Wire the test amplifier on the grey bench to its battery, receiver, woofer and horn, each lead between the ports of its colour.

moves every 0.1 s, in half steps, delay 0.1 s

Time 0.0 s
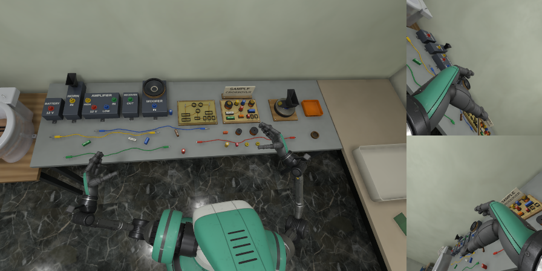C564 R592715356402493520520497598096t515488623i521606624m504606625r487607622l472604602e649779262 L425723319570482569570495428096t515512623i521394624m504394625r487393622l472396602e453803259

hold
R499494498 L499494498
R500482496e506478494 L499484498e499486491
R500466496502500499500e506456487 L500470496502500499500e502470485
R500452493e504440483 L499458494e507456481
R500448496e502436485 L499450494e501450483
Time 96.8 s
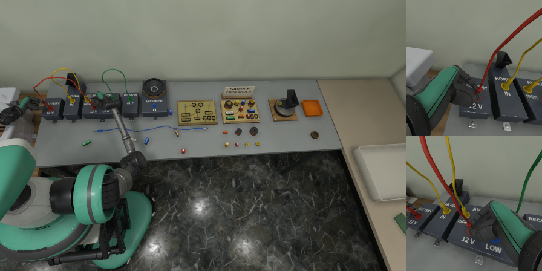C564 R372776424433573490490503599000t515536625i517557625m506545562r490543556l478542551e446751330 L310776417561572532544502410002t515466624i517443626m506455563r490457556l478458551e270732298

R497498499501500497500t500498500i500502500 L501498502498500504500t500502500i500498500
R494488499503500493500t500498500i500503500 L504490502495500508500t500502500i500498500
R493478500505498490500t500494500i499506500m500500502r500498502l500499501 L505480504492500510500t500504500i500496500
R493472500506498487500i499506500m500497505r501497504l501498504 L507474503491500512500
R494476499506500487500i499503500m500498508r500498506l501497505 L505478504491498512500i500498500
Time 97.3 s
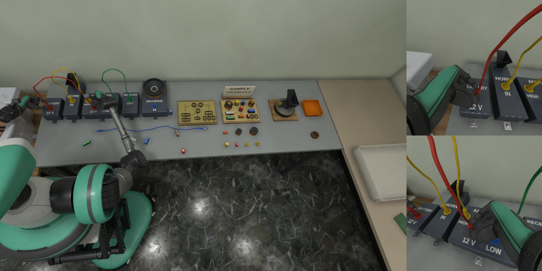C564 R371774425437577492489502599007t514532625i516561625m506545563r490542557l477541552e446751330 L310774418558577529544501410007t515469624i517440625m506455563r490457556l478458551e270731299

R494482499504500491500t500499500i499501500m500499504l501499505 L504482502495498510500t500500499i499498500m500501503r500502502l500501501
R497490499501500494500m500500502 L503490501496500505500t500499500m500500506r500501504l501502505
R498496501m500500502r500500502l500500503 Li499498500m500500505r500503505l500501504
R500500500r500500502 Lt500500501i499499500m500500503r500501506l501502504
Rm500500502r500500502 Lm500500502l501502503
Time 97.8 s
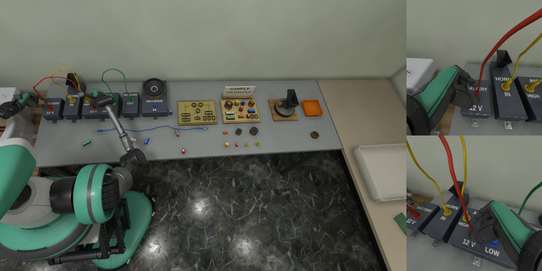C564 R371771425442581493489500599009t515529625i515564625m506543570r490540563l478539558e445749332 L311771418553581526544500410009t515470624i516436626m506456568r490460562l478460555e270730301

Rm500500502r500500502l501500501 Lm500500502r500499503l501501503
R499500498m500500502r500500502 Lm500500502r500500502
R498502497t501504500i500498500m500501503 L503502501t500496500i500503500m500500505r500500502l500500502
Rt500506500i500496501 L503504501t500493500i500505500l500500502
R499502498t500506500i500496500 Li500505500m500500503
Rt500505500i501495500 Lt500499499i501506500
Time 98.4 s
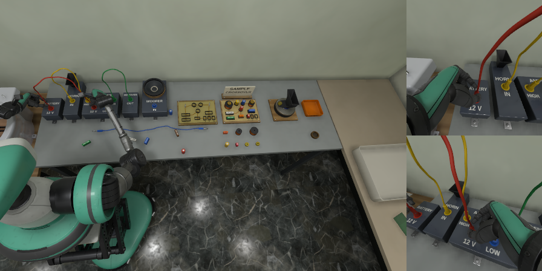C564 R370771424442581493489500599005t515532625i515562626m506543574r490540566l479539559e445750332 L311772418553581526544500410005t515467625i516439626m506456574r490460566l479461559e271730301

Rt500505500i501494500 Li501506500
Rt500500499 Lt500496499i501504499
Rt500499500i500496500 Lt501489497i501506497m500500498r500500498l500499498
Rt501508497i501493497m500500499r500500499 Lm500500497r500500497l501500497
Rt501510497m500500497r500501498l500500498 L500502500m500500497
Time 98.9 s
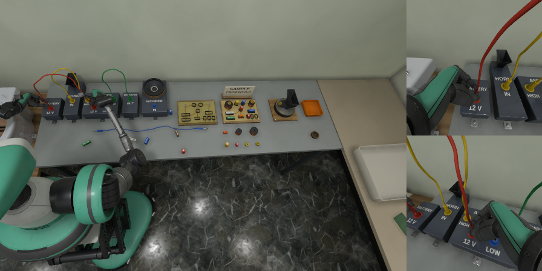C564 R370771424441581493489500599000t515535625i516556626m506544574r490540566l479539559e445750332 L311772418553581526544500410000t516463624i517444625m506456573r490459565l479461559e271730301

R500506500t501510497i501493497r500500497 L498506501t500493498i501506498m500500497r500500497l500500498
R501508502t500510497i501492497m500500497r500500497l500500497 L497510499m500500497r500500497l500500498
R501508502t501511497i502490497m500500497r500500497 Lm500500497
R500508500t501512497i502489496m500500497r500500497l501501498 Lm500500497r499499498l500499498
Rt501512496i502488495m500500497r500500497l501501498 L501508502m500500499l500499499
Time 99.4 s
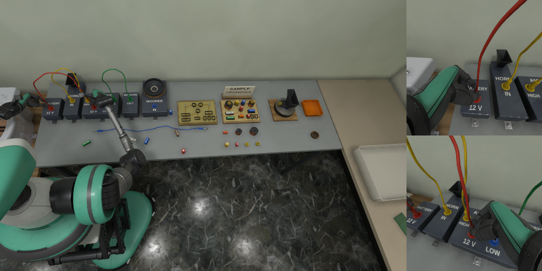C564 R370771424441581494489500599000t516539624i516556626m506544569r490540562l478540556e445750332 L311772418553581526544500410000t516462624i517443625m507456569r490460561l479461555e271730301

Rt501513496i502486495m500500497l501501498 Lr500499500
Rt501514495m500500497r500501498l500500498 Lm500500501l500500501
Rt501515494i503484494l500501498 L500508500r500500501
Rt501516494
Rt501518493i502482492r500501499 Lm500500501r500500501
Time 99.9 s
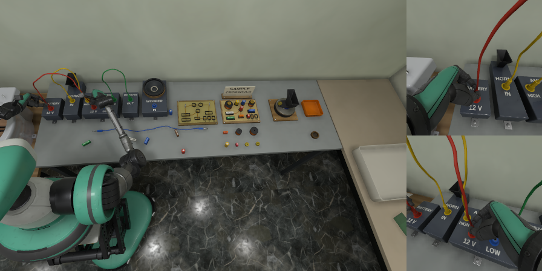C564 R370772424441581494489500599000t516539624i517556626m506544566r490541559l479541553e445750332 L311772418553581526544500410000t517462624i517443625m507456568r490459561l478460555e271730301

Ri501481492
R501510502t501519492i503480491m500501499r500501499 L500512500
R500516500t502520492l500500499 L500518500
R500524500t502522491i504479490m500501499r500501499 L500524500
R500528500 L502528499
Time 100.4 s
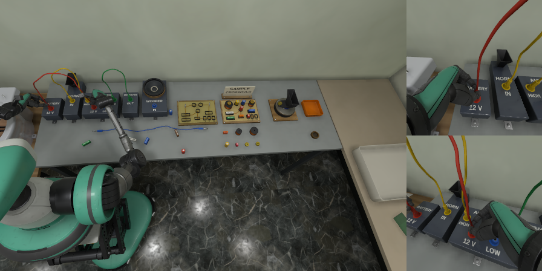C564 R370772424441581494489500599000t516539624i516555625m506545565r490542558l479541552e445750331 L311773418553581526544500410000t517462624i517443625m507456569r490459561l478460555e271731301

R500532500 L500532500
R499538498 L500540500
R497544499i503478490m500500499r499501499l500500499 L500546500
R497550499 L500552500
R497552499 L500554500
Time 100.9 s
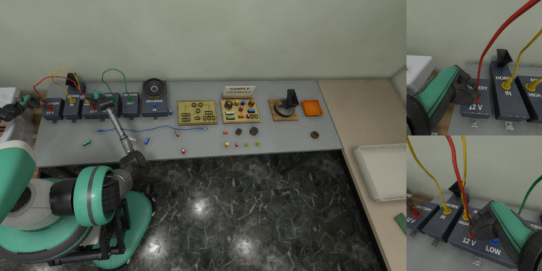C564 R371773424440580496489497599000t517540624i517556625m506545564r490543557l478541551e445750331 L311774418553580529544502410000t518462624i517444625m507456569r490459561l478460555e272732301

hold
R498554501
hold
hold
R498544501 L504544502
R500534500 L504534502
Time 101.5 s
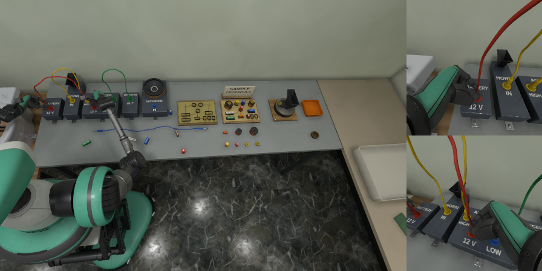C564 R371773424439579496489497599000t517540624i516556625m507545563r489543556l478541551e445750331 L311774417553579529545503411000t520463624i518444625m507456569r490459561l478460555e271732301

R498522501 L504522502
R499512498 L503512501
R499502498 L503502501
R500496500 L502496499
R500494500 L500496500
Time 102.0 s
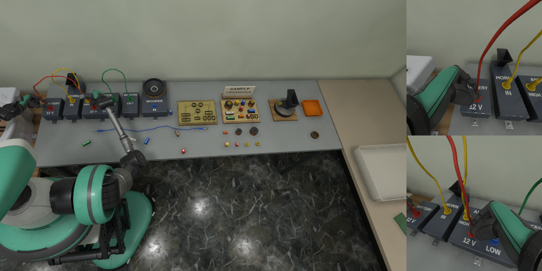C564 R371773424441581494489499599000t516540624i516556625m507545563r489543556l478541551e445750331 L311774418553581527544500410000t517462624i517444625m507456569r490459561l478460555e271731301

hold
Rt501515494i503484494m500500499r500500499 Lt499492498i500507498
Rt501509497i502490497l500501500 Lt500491497m500500499r500500499l501500499
Lt500490497i501509497m500500497r500500497l501499498
Rt501510497
